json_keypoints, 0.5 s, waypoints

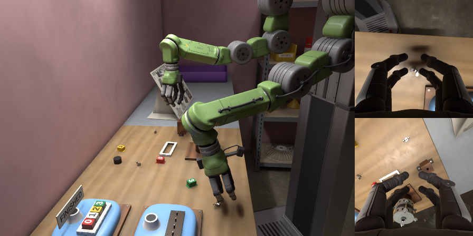R 529 -237 175, 0 0 -100, -80 -60 0, 19, tips 19 -17 146, 18 18 146, -18 18 147, -18 -18 147. L 487 289 49, -31 11 -95, 35 94 0, 26, tips 18 22 146, 18 -21 147, -18 -21 147, -18 21 147. Base. Camera 768 906 563, -20 -91 -37, -97 23 -4
{"right": {"points": [529.5, -236.9, 294.6, 545.1, -225.0, 174.6, 513.8, -248.5, 174.6], "thumb": [18.8, -17.5, 146.4], "index": [18.4, 17.7, 146.5], "middle": [-18.4, 17.8, 146.5], "ring": [-18.4, -17.9, 146.6]}, "left": {"points": [524.1, 275.4, 162.6, 495.5, 310.4, 49.0, 479.5, 267.1, 49.1], "thumb": [18.5, 21.5, 146.5], "index": [18.4, -20.6, 146.7], "middle": [-18.4, -20.5, 146.8], "ring": [-18.4, 20.6, 146.7]}, "base": [0.0, 0.0, 0.000]}

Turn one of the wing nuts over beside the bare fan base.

{"right": {"points": [529.9, -236.7, 294.5, 545.5, -224.9, 174.5, 514.1, -248.5, 174.5], "thumb": [18.7, -17.6, 146.3], "index": [18.4, 18.5, 146.2], "middle": [-18.4, 18.2, 146.6], "ring": [-18.4, -18.2, 146.7]}, "left": {"points": [515.6, 261.9, 165.6, 520.8, 300.3, 49.5, 478.9, 276.5, 49.8], "thumb": [18.5, 22.3, 146.4], "index": [18.4, -21.8, 146.7], "middle": [-18.4, -21.8, 146.8], "ring": [-18.4, 21.9, 146.7]}, "base": [0.0, 0.2, 0.000]}
